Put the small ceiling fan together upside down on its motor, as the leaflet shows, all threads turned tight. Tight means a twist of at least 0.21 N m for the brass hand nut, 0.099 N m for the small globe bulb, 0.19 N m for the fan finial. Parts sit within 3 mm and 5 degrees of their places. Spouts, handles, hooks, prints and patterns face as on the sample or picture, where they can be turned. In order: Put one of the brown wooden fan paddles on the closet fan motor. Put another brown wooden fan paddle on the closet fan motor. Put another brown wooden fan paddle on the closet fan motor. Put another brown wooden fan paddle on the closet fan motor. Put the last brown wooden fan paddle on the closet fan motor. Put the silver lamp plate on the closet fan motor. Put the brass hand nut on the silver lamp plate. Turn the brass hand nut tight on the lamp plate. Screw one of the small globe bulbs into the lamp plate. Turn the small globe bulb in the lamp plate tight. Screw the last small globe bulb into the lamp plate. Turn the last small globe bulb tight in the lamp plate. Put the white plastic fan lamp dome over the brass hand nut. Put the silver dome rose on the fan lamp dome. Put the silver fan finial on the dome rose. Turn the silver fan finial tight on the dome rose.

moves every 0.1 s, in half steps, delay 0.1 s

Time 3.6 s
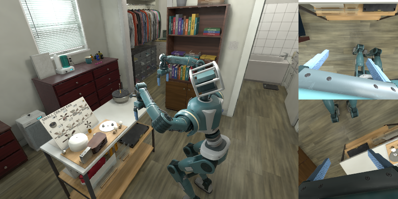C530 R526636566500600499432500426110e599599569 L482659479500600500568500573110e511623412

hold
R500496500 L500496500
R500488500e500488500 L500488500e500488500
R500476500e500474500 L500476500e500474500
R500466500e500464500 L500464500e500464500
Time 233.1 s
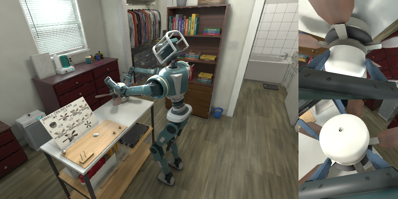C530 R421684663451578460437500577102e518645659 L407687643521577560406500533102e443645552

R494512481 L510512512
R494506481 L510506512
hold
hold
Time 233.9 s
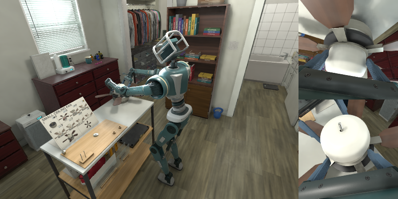C530 R421687663451577459435499576110e518646658 L407690642522577560406500534109e444646552

R532462528 L485462458
R521452519 L491454474
R511466509 L495466485
L499488496
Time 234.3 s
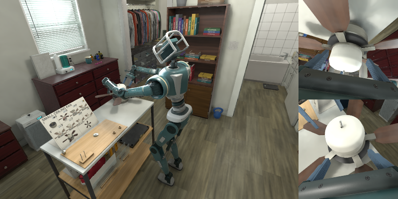C530 R427679669451576458435499576110e523646663 L404683634522576561406500535109e440646544

hold
hold
hold
hold
E509500
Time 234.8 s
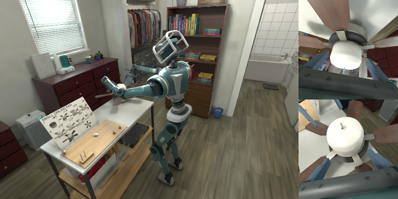C530 R427678669451576458435500576110e523645664 L404681634523576560406500535109e439646543

E533500
E565500
E594500
E608500
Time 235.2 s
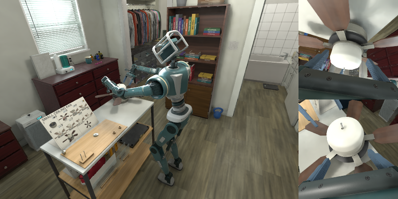C530 R427678669451576458435500576110e523645664 L403681634523576560406500535109e439646543

E603500
E577500
hold
hold
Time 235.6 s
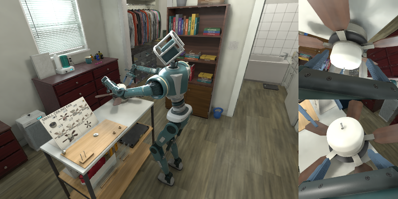C530 R427678669451576458435500576110e523645664 L403681634523576560406500535109e439646543

hold
hold
hold
hold
hold
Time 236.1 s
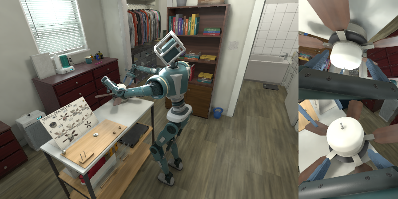C530 R427678669451576458435500576110e523645664 L403681634523576560406500535109e439646543

R518500504499504494460 L504496480496502504500
R541502506497510488460 L510494453493506509500
R563502510496518482460 L517490426489510511500
R582504512498522478467 L523486405485514513500
